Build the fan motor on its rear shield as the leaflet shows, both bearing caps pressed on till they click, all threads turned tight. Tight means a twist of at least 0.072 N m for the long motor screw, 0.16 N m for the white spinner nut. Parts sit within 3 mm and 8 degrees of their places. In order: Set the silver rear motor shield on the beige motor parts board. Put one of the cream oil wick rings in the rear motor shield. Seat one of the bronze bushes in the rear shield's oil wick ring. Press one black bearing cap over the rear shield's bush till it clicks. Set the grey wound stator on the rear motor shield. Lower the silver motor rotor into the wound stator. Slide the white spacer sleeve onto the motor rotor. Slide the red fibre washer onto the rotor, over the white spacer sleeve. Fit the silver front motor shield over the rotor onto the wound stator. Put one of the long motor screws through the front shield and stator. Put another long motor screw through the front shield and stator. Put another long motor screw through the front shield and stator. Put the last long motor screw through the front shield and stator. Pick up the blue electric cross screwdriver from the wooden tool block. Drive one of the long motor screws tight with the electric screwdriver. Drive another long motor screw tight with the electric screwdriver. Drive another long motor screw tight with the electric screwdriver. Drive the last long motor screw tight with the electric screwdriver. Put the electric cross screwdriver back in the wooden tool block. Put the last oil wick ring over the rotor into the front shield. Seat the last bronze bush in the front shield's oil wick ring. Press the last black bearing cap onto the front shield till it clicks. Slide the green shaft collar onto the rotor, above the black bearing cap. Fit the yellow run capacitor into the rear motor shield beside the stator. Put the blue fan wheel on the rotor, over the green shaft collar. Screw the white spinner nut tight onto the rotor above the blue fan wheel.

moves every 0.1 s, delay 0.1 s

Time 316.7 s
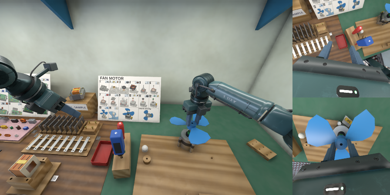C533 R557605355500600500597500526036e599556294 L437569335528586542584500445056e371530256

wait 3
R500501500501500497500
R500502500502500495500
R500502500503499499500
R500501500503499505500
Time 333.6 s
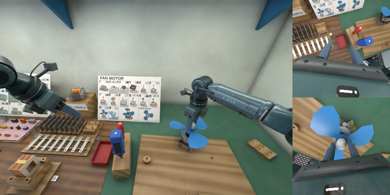C533 R556608355500600500567500574039e599554294 L437569335528586542584500445056e371530256

R500500500499447501500
R500500500500446500500
R500500500500447500500
R501500500500447500500
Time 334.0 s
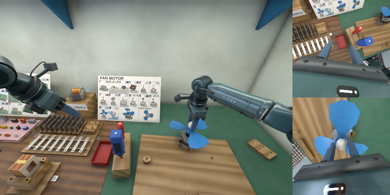C533 R556608355500600500484500599039e600552294 L437569335528586542584500445056e371530256

R500500500499446501500
R500500500499447501500
R500500501500447500500
R500500501500446500500
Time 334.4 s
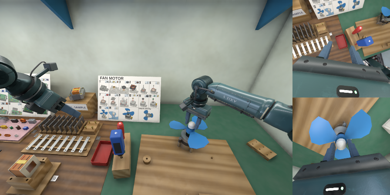C533 R556608355500600500419500558039e600551294 L437569335528586542584500445056e371530256

R500500500500446501500
R500500500500447501500
R500500500500451500500
R499500500500469500500
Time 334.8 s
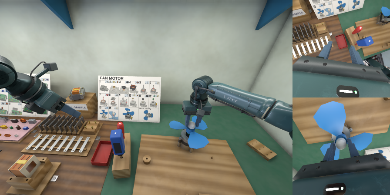C533 R556608355500600500400500492039e600551294 L437569335528586542584500445056e371530256

hold
R500500500500498500500
R501500500500500500461
hold
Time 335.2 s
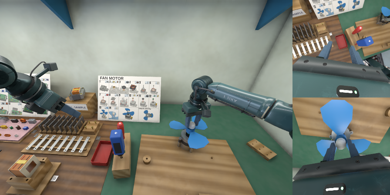C533 R556608355500600500403500474037e600550294 L437569335528586542584500445056e371530256

hold
hold
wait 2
R500503500
R500505500499504500500
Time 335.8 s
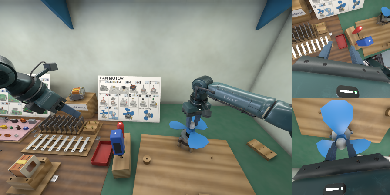C533 R556608355500600501403500474031e600550294 L437569335528586542584500445056e371530256

R500506500499522500500
R500506499500542499500
R500506499500552499500
R500506499500553500500
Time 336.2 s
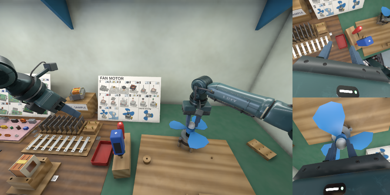C533 R556608355501600500401501515031e600551295 L437569335528586542584500445056e372530257

R500506500500554500500
R499506500500554500500
R499506500500554500500
R499506500501554500500
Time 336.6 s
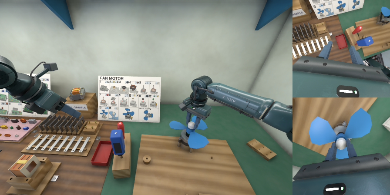C533 R557608355501600500441501580031e599552295 L437569335528586542584500445056e371530257

R499506500501555500500
R499506500501554500500
R499506500501554500500
R499506500501554500500
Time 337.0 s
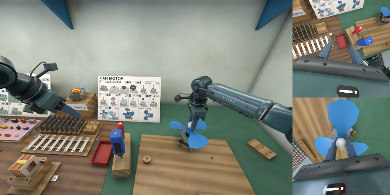C533 R557608355501600500517500599031e599553295 L437569335528586542584500445056e371530257

R499506501501553500500
R499506501501554500500
R499506501501554500500
R499506500501554500500
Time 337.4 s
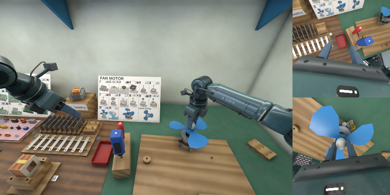C533 R556608355500600500587500549031e599555294 L437569335528586542584500445056e371530257

R499506500500554500500
R500506500500553500500
R499506500500554500500
R499506500500554500500
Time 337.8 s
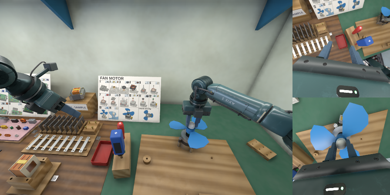C533 R556608355500600500596500473031e599556294 L437569335528586542584500445056e372530257

R499506500500555500500
R500506500500554500500
R500506500500554500500
R499506500500553500500
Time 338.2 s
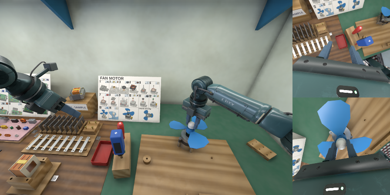C533 R557608355500600500556500417031e599558294 L437569335528586542584500445056e372530257

R499506500500554499500
R499506500500555500500
R500506499500554500500
R500505499500550500510
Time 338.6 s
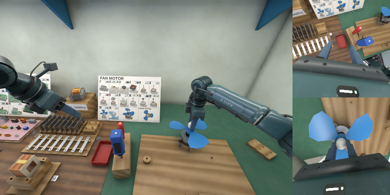C533 R556608355500600500480500402031e598560294 L437569335528586542584500445056e372530257

R500503500500531500508
R500501500499512500500
hold
R500500499500497500500
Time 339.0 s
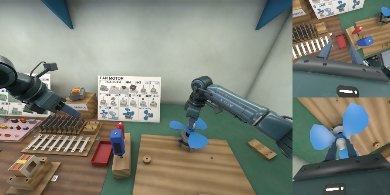C533 R556608355500600500445500416031e597561294 L437569335528586542584500445056e371530256

R500500499500478501500
R500500500500458501500
R500500500500449501500
R500500500500447500500
